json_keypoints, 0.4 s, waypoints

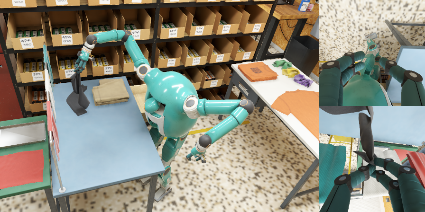R 424 -504 1193, 57 2 -82, 10 99 9, 0, tips 0 -1 144, 12 11 145, -12 -2 146. L 162 415 961, -11 -23 -97, 91 -41 0, 27, tips 0 23 146, 12 -21 147, -12 -21 147. Base. Camera 1125 980 2279, -55 -52 -65, -74 66 10
{"right": {"points": [354.9, -506.2, 1291.8, 422.6, -514.1, 1192.6, 424.5, -494.3, 1194.3], "thumb": [0.0, -1.2, 143.7], "index": [11.5, 11.0, 145.4], "middle": [-11.5, -2.0, 145.7]}, "left": {"points": [175.2, 442.9, 1077.2, 183.9, 405.2, 961.2, 140.9, 424.2, 961.3], "thumb": [0.0, 22.6, 145.7], "index": [11.5, -21.5, 146.5], "middle": [-11.5, -21.4, 146.7]}, "base": [0.0, 0.0, 0.000]}

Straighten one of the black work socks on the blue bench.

{"right": {"thumb": [0.0, 19.7, 129.8], "index": [11.5, -7.9, 136.9], "middle": [-11.5, -19.5, 134.9]}, "left": {"points": [175.3, 442.7, 1077.3, 184.1, 405.1, 961.2, 141.2, 424.3, 961.3], "index": [11.5, -21.4, 146.4], "middle": [-11.5, -21.1, 146.6]}}
